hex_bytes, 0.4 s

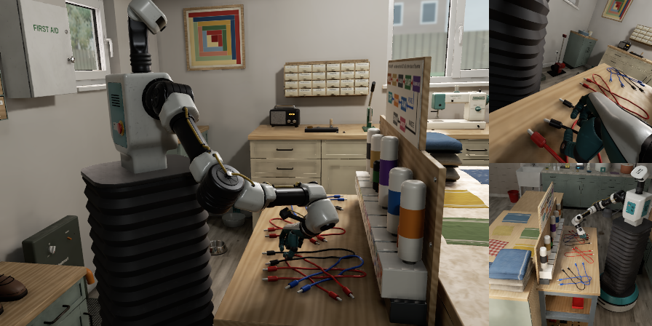R 100 563 1173, -35 93 4, -19 -12 97, 11, tips 17 28 106, 18 65 108, 6 44 74, -10 40 66, -22 39 60. Base. Camera 593, -1 22 98, 100 4 0

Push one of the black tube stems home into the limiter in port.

7EE7EA8E78137D67DDE22800800800800800800800800800800800800800800800800800800
